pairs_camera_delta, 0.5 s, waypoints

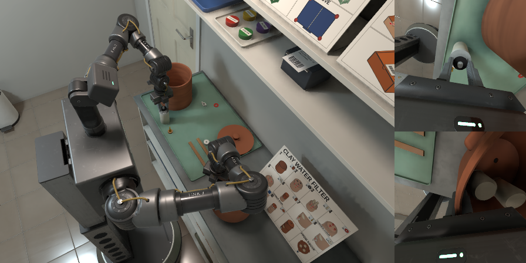R 80 228 1293, -2 58 81, 87 41 -26, 8. L -183 -131 1553, -1 59 81, 83 -44 33, 32. Base. Camera 1317, 1 -58 -81

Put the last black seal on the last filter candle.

R: position x=-1 y=-3 z=-4 rotation rx=-0.3 ry=+0.6 rz=-0.4 grip=-8 | L: position x=-2 y=+7 z=+10 rotation rx=+0.3 ry=+0.3 rz=+0.8 grip=-3 | base forward=+0 left=+0 turn_left=+0.0
